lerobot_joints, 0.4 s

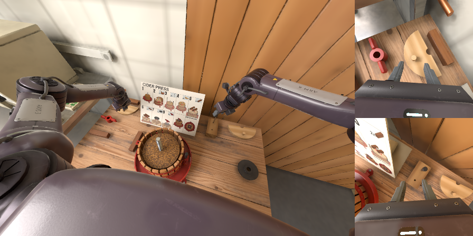R joints 92 27 -105 82 -60 0 -72, 592 -81 939, 21 18 -96, 60 -80 -2, 40. L joints 81 56 -122 64 -42 -19 -17, 552 573 810, 27 46 -85, 86 -50 0, 50. Torso joints 772. Base. Camera 127 23 1473, 55 17 -82, 29 -96 0
{"right_j1.pos": 92.5, "right_j2.pos": 27.4, "right_j3.pos": -105.4, "right_j4.pos": 81.7, "right_j5.pos": -60.1, "right_j6.pos": 0.2, "right_j7.pos": -71.6, "right_grip.pos": 36, "left_j1.pos": 80.6, "left_j2.pos": 56.1, "left_j3.pos": -121.9, "left_j4.pos": 64.2, "left_j5.pos": -41.8, "left_j6.pos": -19.4, "left_j7.pos": -17.2, "left_grip.pos": 46, "t1.pos": 772.5, "forward.pos": 0.0, "left.pos": 0.0, "turn_left.pos": 0.0}

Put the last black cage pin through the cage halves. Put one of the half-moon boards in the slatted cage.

{"right_j1.pos": 91.2, "right_j2.pos": 24.6, "right_j3.pos": -105.4, "right_j4.pos": 72.4, "right_j5.pos": -59.9, "right_j6.pos": 1.2, "right_j7.pos": -70.3, "right_grip.pos": 37, "left_j1.pos": 80.7, "left_j2.pos": 56.3, "left_j3.pos": -121.9, "left_j4.pos": 64.4, "left_j5.pos": -41.8, "left_j6.pos": -19.5, "left_j7.pos": -17.2, "left_grip.pos": 46, "t1.pos": 772.5, "forward.pos": 0.1, "left.pos": 0.0, "turn_left.pos": 0.0}
